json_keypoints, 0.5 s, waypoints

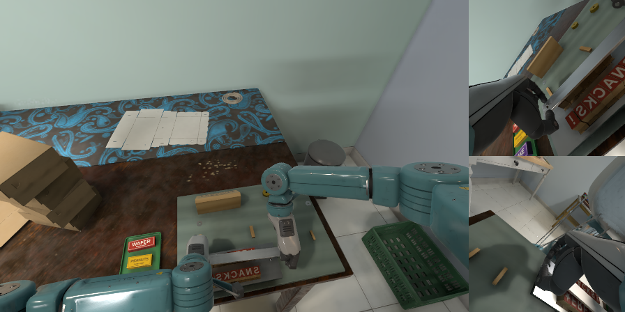R 331 -188 808, 0 0 -100, -100 5 0, 10, tips 17 30 107, 18 65 108, 6 45 62. L 344 41 806, 1 13 -99, -100 5 -1, 10, tips 18 -30 107, 18 -65 108, 6 -45 63. Base. Camera 129 -14 1420, 69 -12 -72, -18 -98 0
{"right": {"points": [330.1, -187.7, 927.5, 345.4, -188.7, 807.6, 315.7, -187.1, 807.5], "thumb": [17.2, 30.0, 106.6], "index": [17.5, 64.6, 107.7], "middle": [6.3, 44.7, 62.4]}, "left": {"points": [342.7, 25.6, 925.3, 329.4, 42.3, 806.3, 358.9, 40.6, 806.5], "thumb": [17.6, -30.1, 106.5], "index": [18.0, -64.7, 107.6], "middle": [6.3, -44.6, 63.1]}, "base": [0.0, 0.0, 0.000]}

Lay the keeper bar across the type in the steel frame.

{"right": {"points": [325.8, -159.5, 922.3, 335.8, -159.2, 802.3, 315.8, -159.2, 802.3], "thumb": [18.2, 40.8, 101.5], "index": [19.3, 54.2, 102.8], "middle": [6.3, 44.7, 62.3]}, "left": {"points": [327.6, 56.2, 919.0, 318.0, 72.3, 800.0, 338.0, 72.1, 800.1], "thumb": [18.1, -40.2, 101.7], "index": [19.4, -54.9, 103.1], "middle": [6.3, -44.7, 63.2]}}
